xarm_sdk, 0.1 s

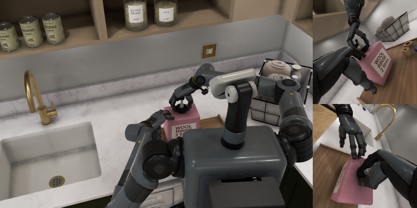R 579 91 1101, -1 -1 -100, 12 99 -1, 43, tips 16 18 123, 26 76 124, 6 78 125, -13 41 62. L 495 177 1059, 42 -31 -85, -68 51 -53, 96, tips 17 13 122, 29 -104 124, 6 -107 125, -18 -107 121. Camera -619 228 2108, 78 -1 -63, -4 -100 -3
right.set_servo_cartesian([578.5, 91.0, 1101.2, -179.4, -0.4, 172.9])
right.set_gripper_position(380)
right.move_thumb(15.9, 17.6, 123.5)
right.move_index(26.2, 76.4, 124.5)
right.move_middle(5.6, 77.7, 124.6)
right.move_ring(-13.2, 40.6, 62.2)
left.set_servo_cartesian([495.0, 177.4, 1059.0, -148.3, 0.2, -126.9])
left.set_gripper_position(850)
left.move_thumb(16.9, 13.0, 121.8)
left.move_index(28.8, -103.6, 124.1)
left.move_middle(5.6, -107.2, 124.8)
left.move_ring(-18.0, -107.0, 121.0)

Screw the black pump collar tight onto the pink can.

right.set_servo_cartesian([579.3, 92.7, 1100.1, -179.2, -0.7, 152.6])
right.set_gripper_position(249)
right.move_thumb(20.8, 58.5, 109.3)
right.move_index(24.3, 54.0, 119.5)
right.move_middle(5.6, 53.8, 116.6)
right.move_ring(-13.2, 40.6, 59.3)
left.set_servo_cartesian([495.0, 178.1, 1051.0, -150.0, 0.1, -127.1])
left.set_gripper_position(772)
left.move_thumb(16.8, 12.6, 122.0)
left.move_index(27.8, -91.0, 127.1)
left.move_middle(5.6, -105.4, 125.0)
